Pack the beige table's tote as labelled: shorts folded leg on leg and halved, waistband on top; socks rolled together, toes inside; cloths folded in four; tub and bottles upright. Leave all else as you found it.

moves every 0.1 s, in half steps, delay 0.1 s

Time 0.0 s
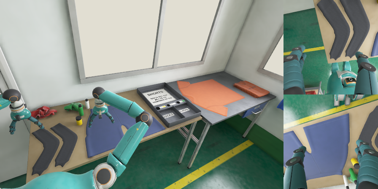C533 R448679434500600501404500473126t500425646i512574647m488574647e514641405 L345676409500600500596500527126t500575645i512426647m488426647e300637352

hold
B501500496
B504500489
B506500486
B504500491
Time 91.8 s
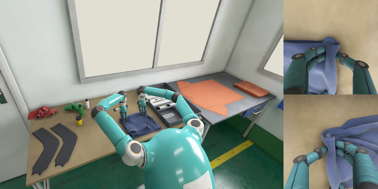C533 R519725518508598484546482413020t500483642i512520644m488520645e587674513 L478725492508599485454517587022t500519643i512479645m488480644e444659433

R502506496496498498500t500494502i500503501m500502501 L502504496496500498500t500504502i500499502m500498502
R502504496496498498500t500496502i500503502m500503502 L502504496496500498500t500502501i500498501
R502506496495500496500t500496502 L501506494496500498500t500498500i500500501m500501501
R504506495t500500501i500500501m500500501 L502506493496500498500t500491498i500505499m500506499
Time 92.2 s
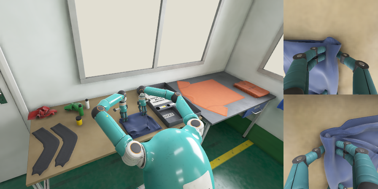C533 R519725517509598482547480414026t500478644i512521646m488521646e586674512 L479725492509598482454520586026t500522645i512479645m488479646e445659434

R504506495498500497500t500509497i500493498m500492498 L502504496496500498500t500485495i500510497m500511497
R504506495496500498500t500518493i500486495m500486495 L502504496t500479491i500515495m500516494
R502506493t500522491i500483494m500483494 L502504496t500481492i500515495m500515495
R504502495499500498500t500518493i500485495m500485495 L502504493t500485493i500514496m500513495
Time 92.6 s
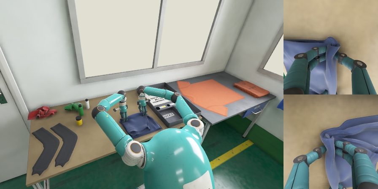C533 R519725516511597480546477414011t500487641i512515644m488515644e586674512 L479725491511598480454522586008t500510641i512485644m488486644e445660434

R504504495m500487496 Lt500487495m500513496
Rt500512495i500488496 L501506494i500513496
R503508498t500512495i500487496m500486495 Lt500487494m500513495
R505506496 L502506496t500486494i500514495m500514495
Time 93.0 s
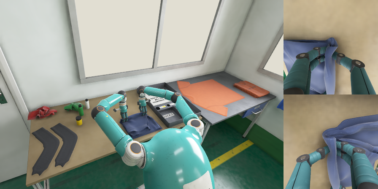C533 R520725515511597479546477414005t500491640i512513644m488514644e586674512 L480724490510598481454522586005t500509641i512486644m488486644e444659433

R505506496m500485495 L501506494
R503506498 L502506493t500485493
R503506498t500513494i500487495 Lm500515495
R503506498i500486495m500485494 L502504496
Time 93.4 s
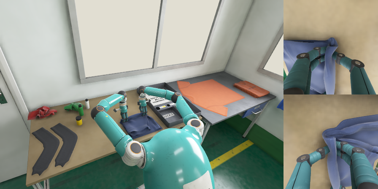C533 R520725514511597479546477414004t500491641i512512644m488513645e587674513 L480724489510598481454522586005t500509642i512487645m488487645e444659433

R503506498 Lm500515494
Rt500514494 Li500514495
L499506498
Rm500485494
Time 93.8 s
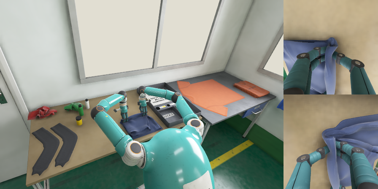C533 R520725514511597479546477414004t500491641i512512645m488513645e587674513 L480724489510598481454522586005t500509642i512487645m488487645e444659433

R501504502 Lt500484492i500514494m500515494
Ri500486494
Rt500515493
R502506499m500484493
hold
Ri500485494
R503500500 L499500498
R502490499503500500500 L499490498501500502500
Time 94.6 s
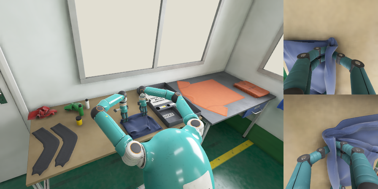C533 R520724514511597479546477414004t500491641i512512645m488513645e587674513 L480724489510598481454522586005t500509642i512487645m488487645e444659433

R502476496507500502500 L499476496504500502500
R504460495509500506500 L501460494508500504500
R504452492509500506500 L502452493509500506500i500515494
R506452491509500506500 L502452493509500506500
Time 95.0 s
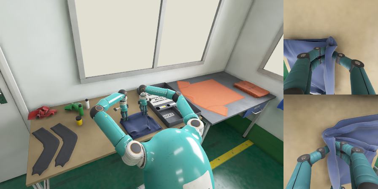C533 R521718513508598485547482413004t500491642i512512645m488513645e589670513 L480718488508598485454517587005t500509642i512487645m488487645e443654430

R506454491509500506500 L504452492509500506500
R506454488511500505500 L507452490509500506500
R509454486511502505500e518468497 L508454487509500506500
R511456485509500506500t500516492 L508454487511500505500
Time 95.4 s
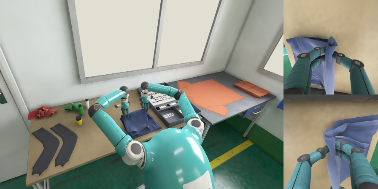C533 R522707510504600494547492412004t500491642i512512645m488513645e593664512 L482706486503600493453508588005t500509642i512488645m488487645e442648425

R510456483509500506500 L509454486511500505500t500483492
R510456483509500506500 L509456486509500506500
R509454486511500505500 L509454489509500506500m500515494
R509454489511500505500e511466492 L507454492510500507500i500515494m500516493
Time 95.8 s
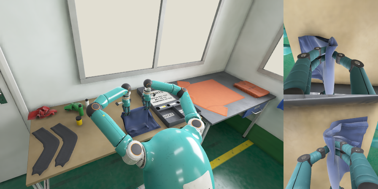C533 R524697507500600501547501412004t500491642i512512645m488513645e596658512 L484696483499600501453499588005t500509643i512487645m488487645e442643421

R507452492509500506500e516454488 L504454495509500506500t500483491e507472482
R506452498509500506500e515456487 L503452498508500504500
R503452500509500506500e509466489 L502450503508500504500
R502454503508500504500 L503452508508500504500
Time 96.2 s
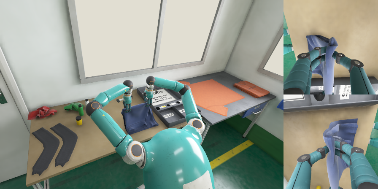C533 R525686506495599509547510412004t500491642i512512645m488512645e599650509 L484685483495600508453491588005t500509643i512487645m488487645e444637418

R503454508508500504500m500484494 L503454510508500504500
R504454509508500504500e509464486 L503454510509500506500
R504452509508500504500i500485494e513460483 L502454513509500506500
R504452509509500506500e511472487 L503454515509500506500
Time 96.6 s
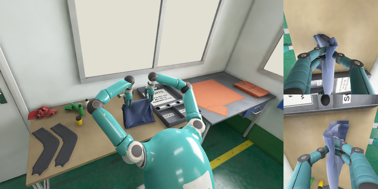C533 R526677508493599514546516413004t500490642i512512645m488511645e601643506 L485676485492599514453484587005t500509643i512487645m488487645e446633418

R503456515509500506500t500517491e507480490 L501458519508500504500
R504458522508500504500m500484493 L502460523508500504500
R504462526510500503500 L503464528508500504500
R502466530509500506500 L502466533508500504500
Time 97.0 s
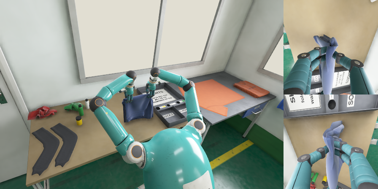C533 R527667512489597520546523414004t500490643i512511645m488511645e602639504 L485667490489597520454477586005t500509643i512488645m488487645e451630420

R503468535508500504500 L502470536508500504500
R504472539508500504500 L503474538508500504500
R502478533507500502500 L502480533506500505500
R502486523504500502500 L502486523505500504500
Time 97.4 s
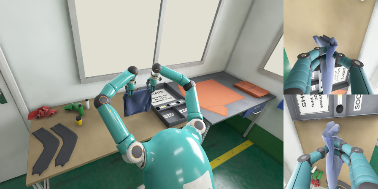C533 R528661520486596526545530416004t500490643i512511645m488511645e602638504 L486661498487596525455472584005t500509643i512488645m488487645e456629424

R499494513504500502500 L499492513
hold
R500498500
hold
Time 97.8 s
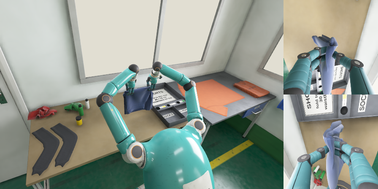C533 R528659522485595528545532416004t500490643i512511645m488511645e603638504 L486659500485595527455470584005t500509643i512488645m488487645e457628425

hold
L500498500
hold
R502500499
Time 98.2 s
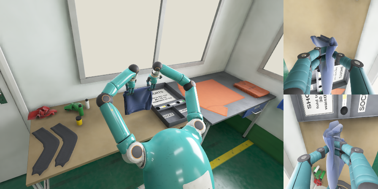C533 R528659522485595528545532416004t500490643i512511645m488511645e603638504 L486659500485595527455470584005t500509643i512488645m488487645e457628425

hold
hold
hold
hold
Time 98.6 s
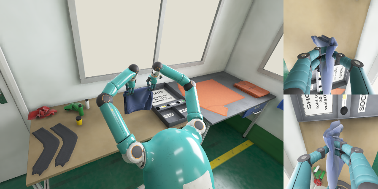C533 R528659522485595528545532416004t500490643i512511645m488511645e603638504 L486659500485595527455470584005t500509643i512488645m488487645e457628425

hold
hold
hold
hold
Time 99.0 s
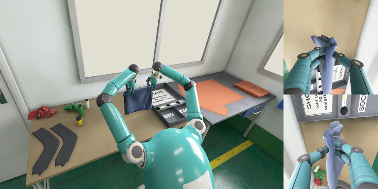C533 R528659522485595528545532416004t500490643i512511645m488511645e603638504 L486659500485595527455470584005t500509643i512488645m488487645e457628425

hold
hold
hold
hold
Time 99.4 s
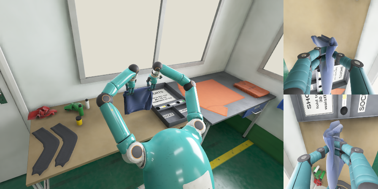C533 R528659522485595528545532416004t500490643i512511645m488511645e603638504 L486659500485595527455470584005t500509643i512488645m488487645e457628425

hold
hold
hold
hold
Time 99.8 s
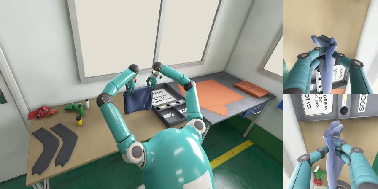C533 R528659522485595528545532416004t500490643i512511645m488511645e603638504 L486659500485595527455470584005t500509643i512488645m488487645e457628425

hold
R500484500501500502500 L500486500504500502500
R498470501505500504500 L500472500508500504500
R497464502508500504500t500518491 L500464500508500504500
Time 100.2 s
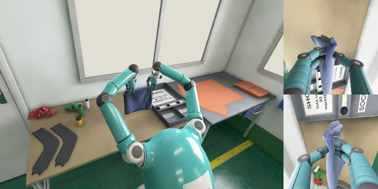C533 R528657523485595529545533417004t500490643i512511645m488511645e602637503 L486657501485595529455467583005t500509643i512488645m488487645e458627424

R497468502506500505500 L500468500508500504500
R498482501 L501480502505500504500
Ri500485494 Lm500516493
R500498500
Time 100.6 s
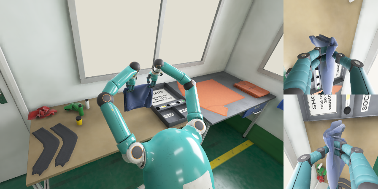C533 R527652523482593532544537418004t500490643i512511645m488511645e602635502 L486652501482593533456463582005t500509643i512488645m488487645e459625423

Ri500484493
hold
hold
hold
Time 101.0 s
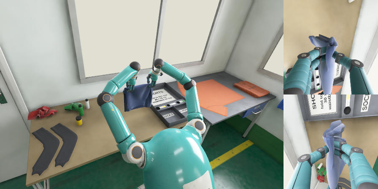C533 R527652523482593532544537418004t500490643i512511645m488511645e602635502 L486652501482593533456463582005t500509643i512488645m488487645e459625423

hold
B500499500
B500497500
B501493500
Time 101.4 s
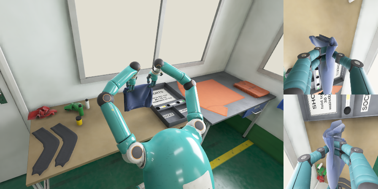C533 R527652523482593532544537418004t500490643i512511645m488511645e602635502 L486652501482593533456463582005t500509643i512488645m488487645e459626424

B502489500
B502485500
B503482500
B503479500
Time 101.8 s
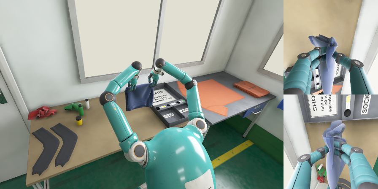C533 R532652526482593532544537418004t500490643i512511645m488511645e607635506 L490652504482593533456463582005t500509643i512488645m488487645e464626427

B504476500
B504473500
B505471500
B505469500
